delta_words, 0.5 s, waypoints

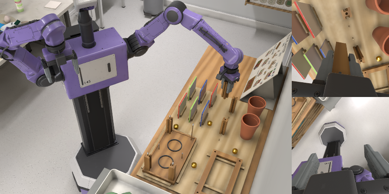R -325 854 957, 0 100 0, -89 0 -45, 94. L 393 1217 1242, 1 100 0, 54 0 -84, 30. Base. Camera 1454, -1 72 70, 100 1 0

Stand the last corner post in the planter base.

R right 0 tipaway 0 L left 126 up 23 near 122 cw 42 close 10 B500500500
